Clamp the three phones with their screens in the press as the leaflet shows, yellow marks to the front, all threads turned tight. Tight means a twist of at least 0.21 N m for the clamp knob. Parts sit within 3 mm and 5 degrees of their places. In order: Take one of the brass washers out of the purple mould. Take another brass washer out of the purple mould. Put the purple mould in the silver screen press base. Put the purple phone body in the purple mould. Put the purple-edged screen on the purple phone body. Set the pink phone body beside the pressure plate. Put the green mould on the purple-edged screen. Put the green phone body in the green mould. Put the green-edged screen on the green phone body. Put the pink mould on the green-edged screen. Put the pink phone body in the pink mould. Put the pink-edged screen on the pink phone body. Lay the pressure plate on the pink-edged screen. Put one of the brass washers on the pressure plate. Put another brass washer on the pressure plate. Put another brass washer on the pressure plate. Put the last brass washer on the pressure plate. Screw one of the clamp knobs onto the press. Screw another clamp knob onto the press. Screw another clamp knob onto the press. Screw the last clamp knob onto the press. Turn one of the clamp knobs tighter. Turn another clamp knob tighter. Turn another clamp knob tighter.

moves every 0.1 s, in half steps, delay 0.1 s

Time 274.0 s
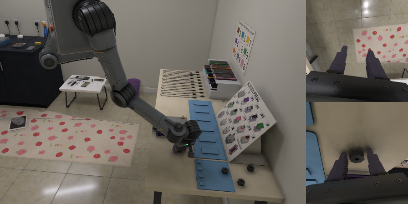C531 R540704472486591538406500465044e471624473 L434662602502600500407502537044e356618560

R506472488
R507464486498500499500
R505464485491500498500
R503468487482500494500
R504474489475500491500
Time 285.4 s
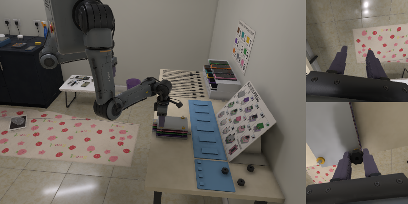C531 R518685501500600500486500401029e457627450 L434662602502600500407502537044e356618560

hold
R502500500
R500502500500492500500
R500502500500452500500
R500500500500408500500
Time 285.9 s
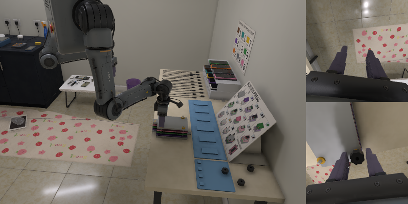C531 R518684501500600500493500400040e456627450 L434662602502600500407502537044e356618560

R500500500500388500500
R498500500500384500500
R500500500500384500500
R500500500500384500500
R500498500500386500500
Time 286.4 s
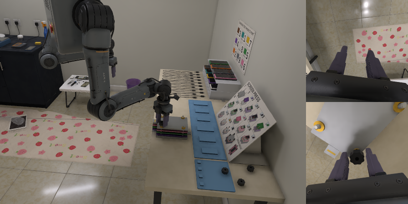C531 R518684501500600499584500446040e449627450 L434662602502600500407502537044e356618560

R498500500500386500500
R500500500502386500500
R500500500502386501500
R500500500500384502500
R500500500500384500500
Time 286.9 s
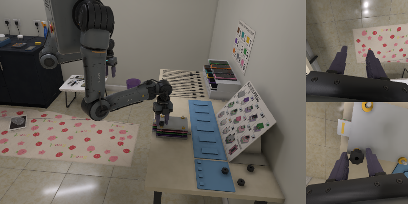C531 R518684501500600500586500550040e443627451 L434662602502600500407502537044e356618560

R500500500500384500500
R500500500500384500500
R500500500500386500500
R500500500500386500500
R500500500500386502500
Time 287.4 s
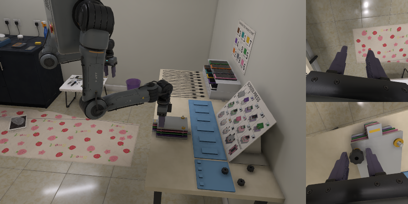C531 R518684501500600499494501600040e441627453 L434662602502600500407502537044e356618560

R500500500500384502500
R500498500500384500500
R500500500500386500500e504502526
R500500500500386502500
R500500500500384502500
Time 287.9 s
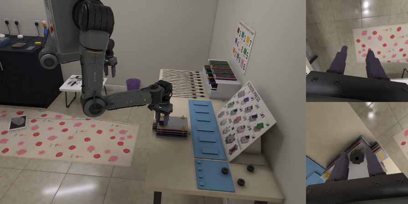C531 R518684501500600499413500549040e441627458 L434662602502600499407502537044e356618560

R500500500500384500500
R500500500500384500500
R500500500500386500500
R500500502500386500500
R500500500500384500500e508500517
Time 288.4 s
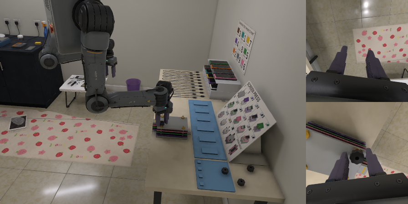C531 R518684501500600500417500444040e443627465 L434662602502600500407502537044e356618560

R500500500500384502500e502500508
R498500499498384500500e500500502
R500500500500384500500e502500500
R502500500500384500500e500500500
R500500500500392500500e500500500
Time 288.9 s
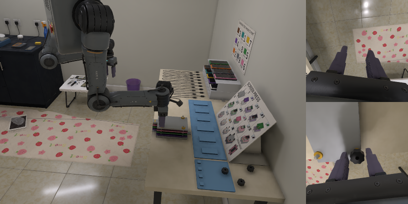C531 R518684501500600500523500403040e444627467 L434662602502600500407502537044e356618560

R498500500500434500500
R500500500500478500500
hold
R500500500500500500500
R500500500500500500482
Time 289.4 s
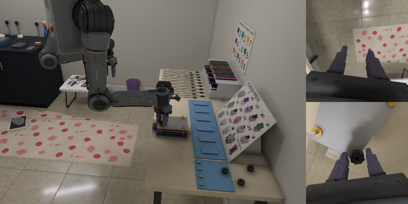C531 R518684501500600500560500420040e445627468 L434662602502600500407502537044e356618560

hold
hold
hold
hold
hold
R500500500500508500500
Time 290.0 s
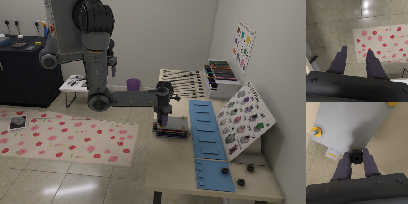C531 R518684501500600500560500420029e445627468 L434662602502600500407502537044e356618560

R500500500500548500500
R500500500500592500504
R500500500500612500500
R500500500500616500500
R500500500500616500500
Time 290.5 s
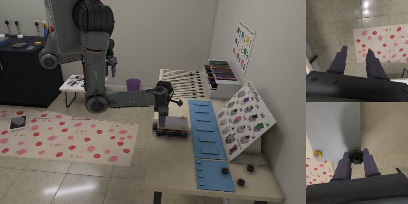C531 R518685501500600500484500401029e442627462 L434662602502600500407502537044e356618560

R500500500500616500500
R500500500500616500500
R500500500500614500500
R500500500500614500500
R500500500500616500500
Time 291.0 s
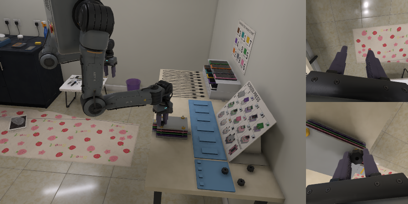C531 R518685501500600500405500470029e440627457 L434662602502600500407502537044e356618560

R500500500500616500500
R500500500500616500500
R500500500498616500500
R500500500498616500500
R500500500500614500500
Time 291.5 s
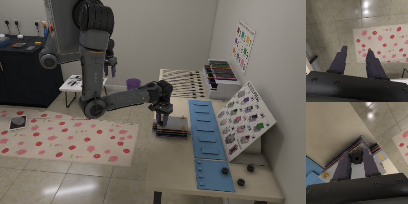C531 R518685501500600500431500572029e441627453 L434662602502600500407502537044e356618560

R500500500500614500500
R500500500498614500500
R500500500500616500500
R500500500500616498500
R500500500498616500500
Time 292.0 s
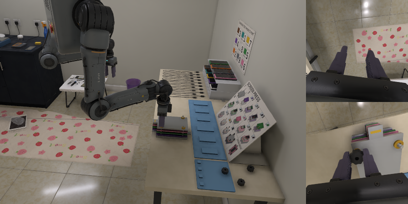C531 R518685501500600500533500594029e445627450 L434662602502600500407502537044e356618560

R500500500500616500500
R500500500500616500500
R500500500500616500500
R500500500500614500500
R500500500500614500500
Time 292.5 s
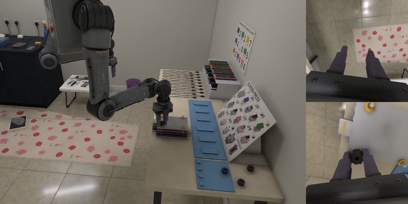C531 R518685501500600500599500513029e452627450 L434662602502600500407502537044e356618560

R500500500500616500500
R500500500500616500500e516498498
R500500500500614500500e503500497
R500500500498614500500e501500498
R500500500498616500500e501498498
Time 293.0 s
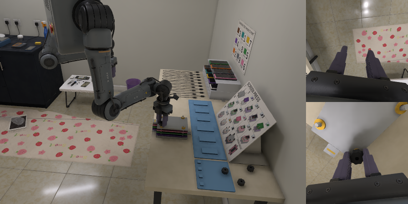C531 R518685501500600500557500418029e455627450 L434662602502600500407502537044e356618560

R500500500500618500500
R500500500500608500500e516500496
R500500500500566500500
R500500500500524500500
hold
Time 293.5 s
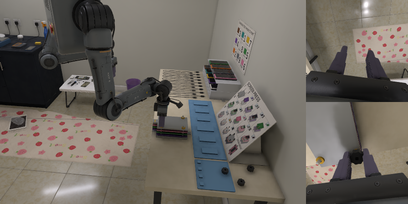C531 R518685501500600500486500401029e457627450 L434662602502600500407502537044e356618560

hold
R500500500500498500511
hold
hold
hold
hold
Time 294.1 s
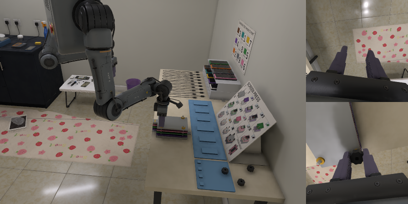C531 R518685501500600500486500401039e457627450 L434662602502600500407502537044e356618560

hold
R500500500500492500500
R500500500500452500500
R500500500500408500500
R498500500500388500500
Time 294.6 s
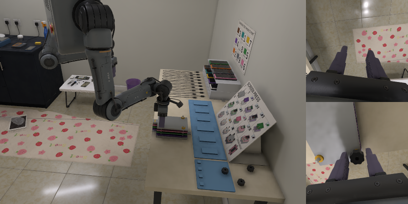C531 R518685501500600500512500401040e455627450 L434662602502600500407502537044e356618560

R498498500500386500500
R500498500500384500500
R502500500500384500500
R500500500502386500500
R498500500502386500500
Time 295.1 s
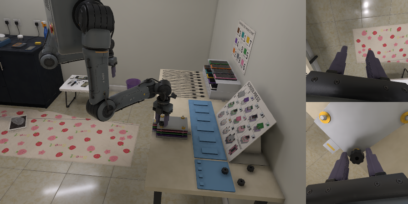C531 R518685501500600499594500465040e448627450 L434662602502600500407502537044e356618560

R500500500500384500500
R500500500500384500500
R500500500500386500500
R500500500500386500500
R500500500500384502500
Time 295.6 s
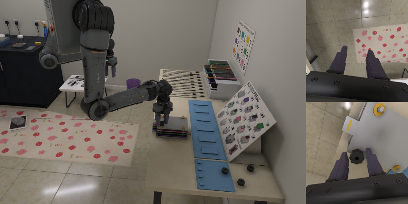C531 R518685501500600499573500568040e443627451 L434662602502600500407502537044e356618560

R500500502500384502500
R500500500500386500500
R500500500500386500500
R500500500500384500500
R500500500500384502500
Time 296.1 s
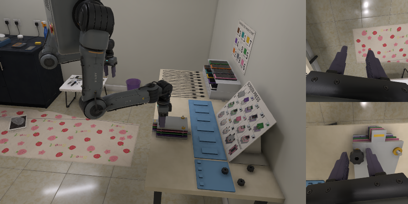C531 R518685501500600499472501596040e440627454 L434662602502600500407502537044e356618560

R500500500500386502500
R502500500500386500500
R500500500500384500500e508500527
R500500500500384500500
R500500502500384500500
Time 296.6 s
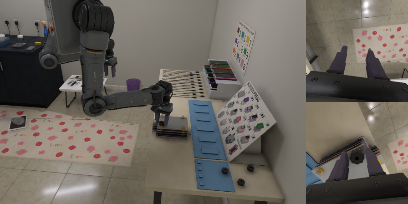C531 R518685501500600500402500518040e442627461 L434662602502600500407502537044e356618560

R500500500500386502500
R500500498500386502500
R500500500500386500500
R500500500500386500500e509500512
R500500500498384500500e503500505
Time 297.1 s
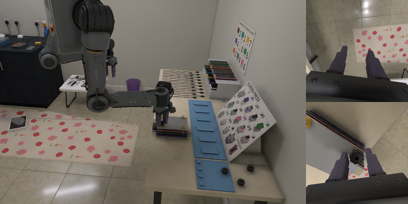C531 R518685501500600500439500420040e444627467 L434662602502600500407502537044e356618560

R500500500498384500500e502500501
R500500500500384500500e500500500
R500500500500384500500e500498500
R500500500500392500500e500500500
R500500500500434500500
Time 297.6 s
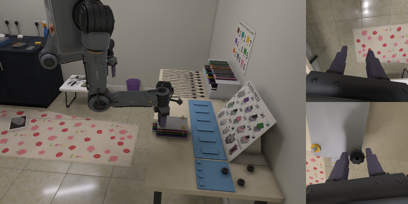C531 R518685501500600499543499410040e445627467 L434662602502600500407502537044e356618560

R500500500500478500500
hold
hold
R500500500500500500482
hold
hold
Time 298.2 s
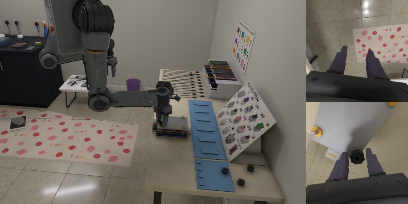C531 R518685501500600499560499420040e445627467 L434662602502600500407502537044e356618560

hold
hold
hold
R500500500500526500500
R500500500500574500500
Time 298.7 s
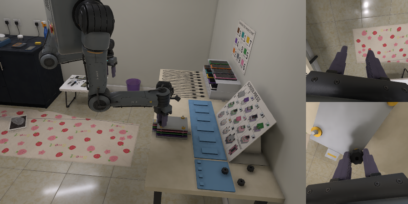C531 R518685501500600499553499415029e445627467 L434662602502600500407502537044e356618560

R500500500500606500504
R500500500500614500500
R500500500500616500500
R500500500500616500500
R500500500500616500500
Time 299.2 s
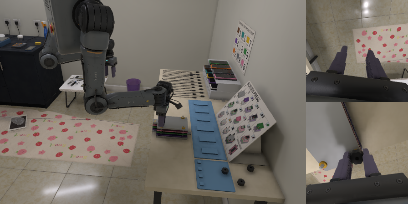C531 R518685501500600499452499412029e441627461 L434662602502600500407502537044e356618560

R500500500500614498500
R500500500500616498500
R500500500500616500500
R500500500500614500500
R500500500500614498500
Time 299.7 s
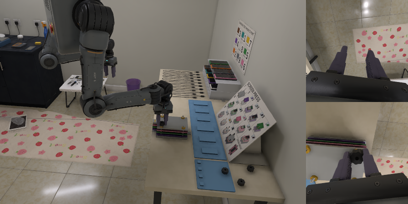C531 R518685501500600500400500503029e440627455 L434662602502600500407502537044e356618560

R500500500500616498500
R500500500500616500500
R500500500500614500500
R500500500500614498500
R500500500500616498500
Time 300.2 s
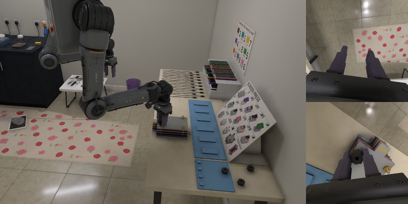C531 R518685501500600500458500591029e442627452 L434662602502600500407502537044e356618560

R500500500500616500500
R500500500500614500500
R500500500500614500500
R500500500500616500500
R500500500500616500500
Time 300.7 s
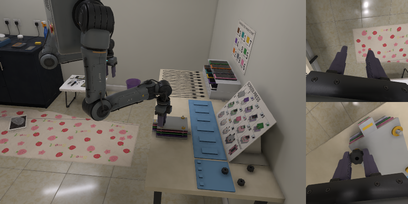C531 R518685501500600500562500579029e447627450 L434662602502600500407502537044e356618560

R500500500500616500500
R500500500500614500500
R500500500500614500500
R500500500500616500500
R500500500500616500500e520498499
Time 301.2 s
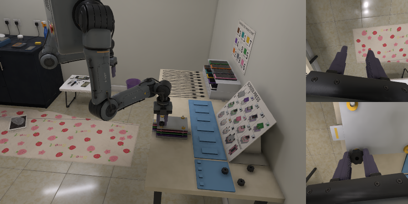C531 R518685501500600500598500480029e454627451 L434662602502600500407502537044e356618560

R500500500500616500500e506498499
R500500500500616500500e500498500
R500500500500616500500e504498499
R500500500500616500500e510498498
R500500500500616500500e512498499
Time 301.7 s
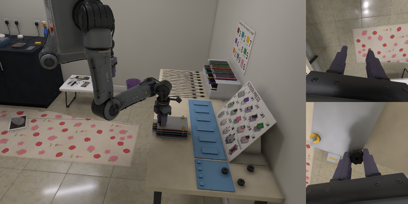C531 R518685501500600500526500404029e456627451 L434662602502600500407502537044e356618560

R500500500500590500500
R500500500500542500500
hold
hold
R500500500500500500513
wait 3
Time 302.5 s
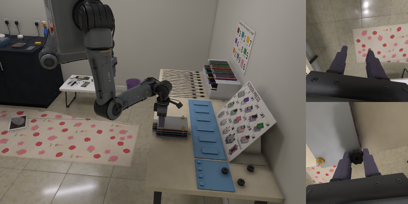C531 R518685501500600500486500401029e458627451 L434662602502600500407502537044e356618560

hold
hold
R498498500500496500500
R498488500500484500500
R500478500500468500500
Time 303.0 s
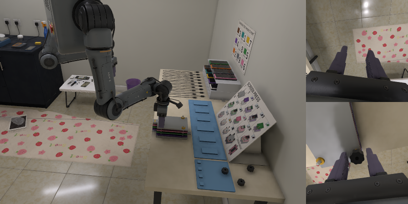C531 R517685501500600500488500401042e458627449 L434662602502600500407502537044e356618560

R502472500500452500500
R502468500500444500500e508494472
R500472500500450500500e503496477
R500480500500462500500e503498485
R500490500500478502500e503498493
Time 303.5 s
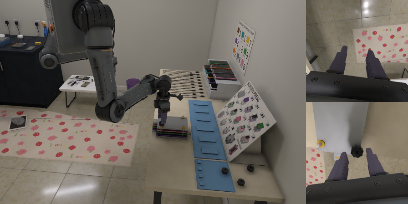C531 R518677501500600500532499405042e461625442 L434662602502600499407502537044e356618560

R500496500e500498500
R500500502500500500500e498500500
hold
R500500500
B500499501
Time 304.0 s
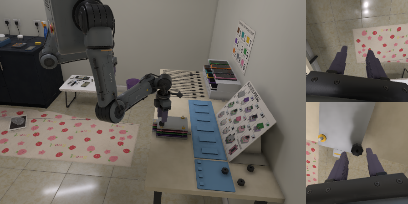C531 R518676501500600500537500407042e461625442 L434662602502600500407502537044e356618560

B497493508
B491482521
B485470536
B480459548
B477450557
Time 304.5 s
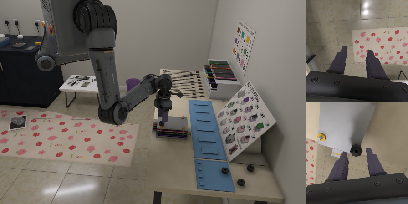C531 R518676500500600500543500410042e465625437 L428662596502600500405502531044e353618548

B476446562
B476445564
B477448561
B479454553
B483463543
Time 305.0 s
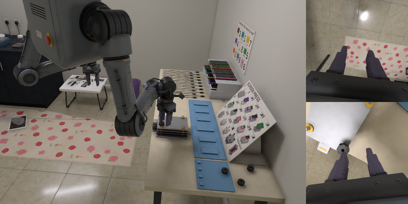C531 R522676491500600499564499423042e488625417 L411662562502600500400502506044e350618494

B488474531
B494487516
hold
hold
hold
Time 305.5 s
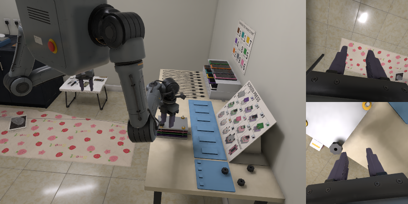C531 R524676490500600500570500428042e493625414 L408662552502600500400502499044e352618483

hold
R500500498
hold
hold
R505500497500496500504
R521502483500478500500
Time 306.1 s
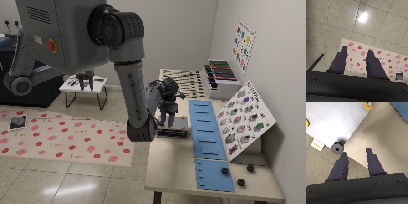C531 R524676490500600500570500428042e493625414 L408662552502600500400502499044e352618483

R542504466500458500500
R566506446500434500500
R582506434500418500500
R587508429500412500500
R589510427500410500500
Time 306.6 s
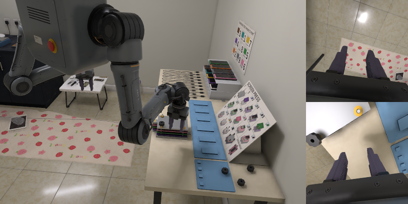C531 R537677479500600500595500468046e485626413 L408662552502600500400502499044e352618483

R589508427500410500500
R591508428500410498500
R591508428500410498500
R589506429498408500500
R590506430498408498500
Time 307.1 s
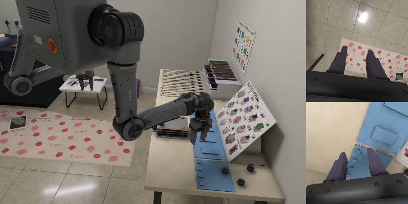C531 R564680457499600500582501558046e483628424 L407662552502600500400502499044e352618483

R590508430500410498500
R586512431500412500500
R582518434500418500500
R561528451500440498500
R535536473500466498500
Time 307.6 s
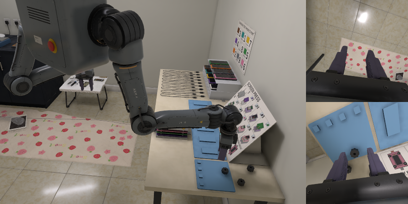C531 R587684438500600500515500599046e498625428 L408662552502600500400502499044e352618483

R512528490500484500500
hold
hold
hold
hold
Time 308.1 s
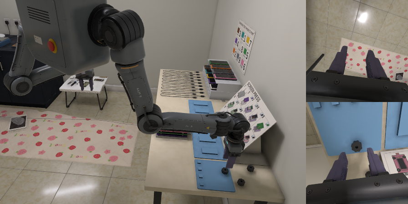C531 R590689436500600500503500600046e500625428 L408662552502600500400502499044e352618483

R500500500
R500514500498502500500
R500540498498504500500
R500554498500504498500
R500552500
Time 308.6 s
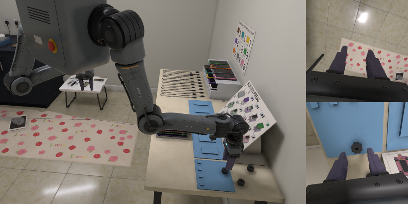C531 R590694436500600499505501600046e501624428 L408662552502600500400502499044e352618483

R500542500500502500500
R500530500
R502516500
R500506500
hold
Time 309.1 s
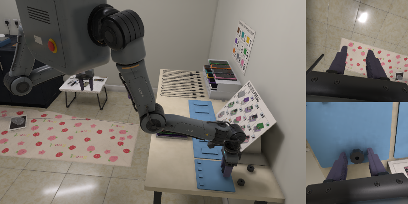C531 R590703436500600499507501600046e503624428 L408662552502600500400502499044e352618483

hold
R500500500500500500476
hold
hold
hold
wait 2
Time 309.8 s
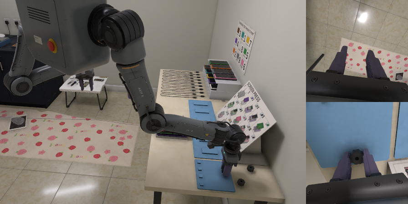C531 R590703436500600499507501600029e503624428 L408662552502600500400502499044e352618483

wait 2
R500492500500500500504
R500478500
R497454504500494500500
R496424512500486500500
R488412526500468500500
